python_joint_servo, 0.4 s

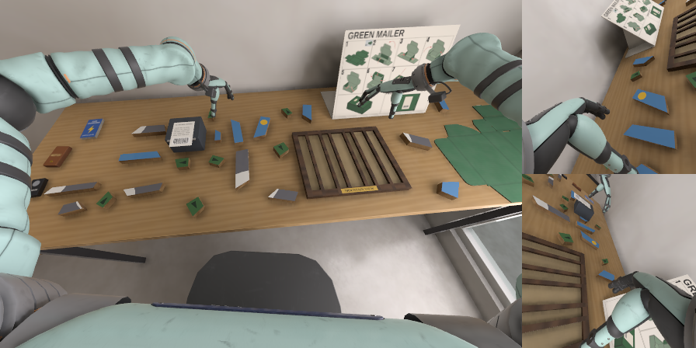R joints 74 67 -63 62 137 -72 -30, 620 -343 955, 0 0 -100, 59 81 0, 81, tips 13 -10 103, 20 89 104, 6 90 105. L joints 91 58 -83 88 91 -54 47, 621 157 956, 0 0 -100, -91 42 0, 81, tips 13 10 103, 20 -89 104, 5 -89 105. Torso joints 230. Base. Camera 140 3 1338, 50 3 -86, 5 -100 -1
right.servo_j([1.299, 1.171, -1.096, 1.090, 2.391, -1.263, -0.531])
right.gripper.move(0.081)
right.move_thumb(0.013, -0.010, 0.103)
right.move_index(0.020, 0.089, 0.104)
right.move_middle(0.006, 0.090, 0.105)
left.servo_j([1.587, 1.017, -1.453, 1.540, 1.588, -0.941, 0.817])
left.gripper.move(0.081)
left.move_thumb(0.013, 0.010, 0.103)
left.move_index(0.020, -0.089, 0.104)
left.move_middle(0.005, -0.089, 0.105)
torso.move(0.230)
base.move(0.000, 0.000, 0.000)

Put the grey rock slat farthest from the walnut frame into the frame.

right.servo_j([1.172, 1.157, -0.801, 1.161, 2.237, -1.376, -0.414])
left.servo_j([1.497, 1.034, -1.270, 1.594, 1.541, -1.062, 0.843])
left.move_index(0.019, -0.089, 0.104)
left.move_middle(0.005, -0.090, 0.105)
torso.move(0.195)
